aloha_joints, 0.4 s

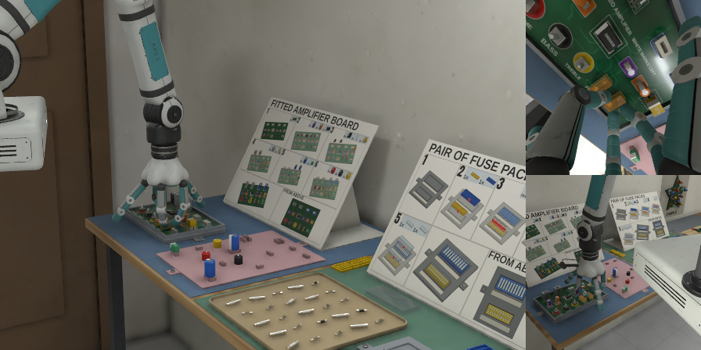R joints -34 45 118 1 16 105, 416 244 32, 0 0 -100, 31 -95 0, 21, tips 0 -18 146, 108 -35 133, 11 15 147, -11 15 147, -108 -35 133. Torso joints 761. Base. Camera 228 -1583 650, 21 94 -27, 98 -22 0
[-0.598, 0.791, 2.066, 0.010, 0.282, 1.841, 0.13, 0.000, -0.018, 0.146, 0.108, -0.035, 0.133, 0.011, 0.015, 0.147, -0.011, 0.015, 0.147, -0.108, -0.035, 0.133, 0.761, 0.000, 0.000, 0.000]

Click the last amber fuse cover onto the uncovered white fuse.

[-0.609, 0.751, 2.076, 0.009, 0.311, 1.852, 0.13, 0.000, -0.018, 0.147, 0.111, -0.037, 0.130, 0.011, 0.015, 0.147, -0.011, 0.015, 0.147, -0.111, -0.036, 0.130, 0.761, 0.000, 0.000, 0.000]
